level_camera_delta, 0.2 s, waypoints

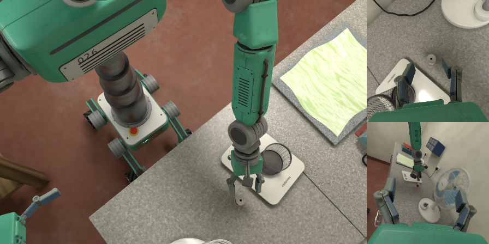R -256 720 14, 96 7 27, 27 -35 -90, 116. L 172 949 103, 8 81 -58, -99 0 -13, 60. Camera 1917, 0 95 30, 100 0 0

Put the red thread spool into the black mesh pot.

R500500500500500500500 L499502500499500500500
